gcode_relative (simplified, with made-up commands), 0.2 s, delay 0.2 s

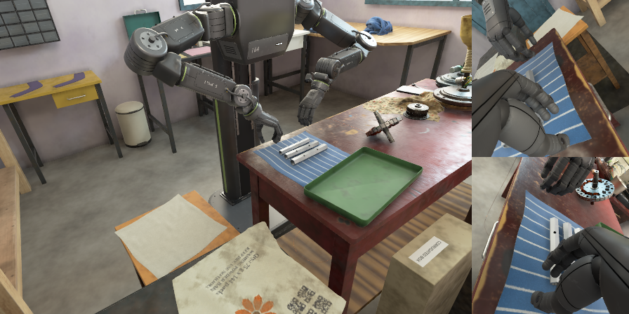R 308 -170 810, 0 1 -100, 44 90 0, 27, tips 12 20 104, 18 59 105, 3 59 105, -10 59 102, -23 60 92. L 305 22 816, -1 0 -100, -10 100 0, 26, tips 12 -20 105, 18 -58 105, 3 -59 105, -10 -59 102, -23 -61 92. Base. Camera 1007 -778 1305, -71 48 -52, 59 80 -7

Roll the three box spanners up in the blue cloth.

T1 G91 G1 X-2.5 Y-1.8 Z0.1 A-0.1 B0.2 C1.3 S26.8
T2 G91 G1 X-0.4 Y-0.4 Z-0.4 A0.0 B0.0 C0.0 S25.8
